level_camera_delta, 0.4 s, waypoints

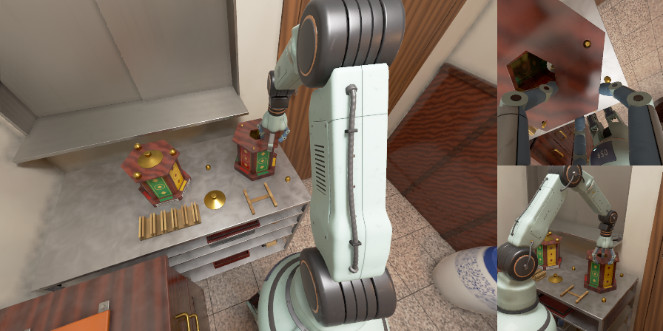R 92 561 569, -2 100 1, 75 3 -66, 65, tips 0 -45 147, 34 19 146, -34 19 146. Base. Head -34 51. Camera 756, 0 78 62, 100 0 0

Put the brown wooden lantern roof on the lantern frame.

R500505500500500500486t500531491i476477488m523478489 B500500500 E501500
